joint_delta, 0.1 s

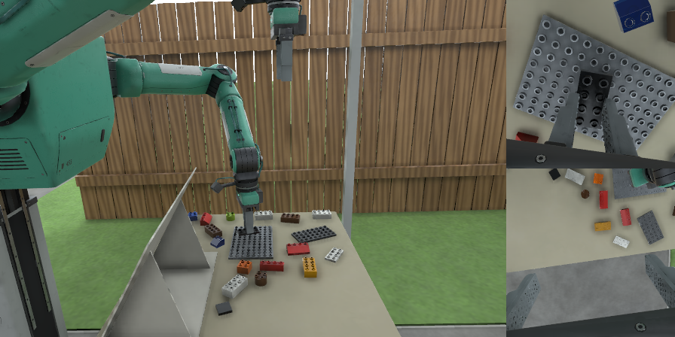R joints 113 15 -91 84 -68 97 -110, 579 7 504, 0 0 -100, 0 100 0, 110. L joints 87 38 -124 110 72 -57 91, 485 189 61, 1 0 -100, -22 98 0, 25. Torso joints 708. Base. Camera 512 -731 521, -1 96 -29, 100 0 -4

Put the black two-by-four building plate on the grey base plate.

R500500500499500501499500 L488559500525473495357475 T499 B500500500
